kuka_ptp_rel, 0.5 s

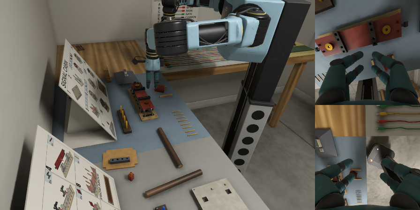R joints 80 58 -79 130 -93 95 44, 364 -178 189, 0 0 -100, -89 -46 0, 57, tips 19 -37 119, 19 36 119, -19 36 119, -19 -36 119. L joints 90 34 -108 111 -97 74 -1, 403 91 89, 0 1 -100, 19 -98 -1, 18, tips 18 17 131, 19 -17 131, -19 -17 131, -19 17 131. Torso joints 771. Base. Camera 282 959 588, 8 -81 -58, -99 -13 4

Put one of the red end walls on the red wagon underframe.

R: PTP_REL {A1 0.00, A2 -0.08, A3 -0.02, A4 0.00, A5 -0.03, A6 0.02, A7 0.09}
R: GRIP(56.6)
L: PTP_REL {A1 -3.37, A2 -12.23, A3 -1.72, A4 -6.20, A5 -2.21, A6 -2.30, A7 -6.57}
L: GRIP(19.0)
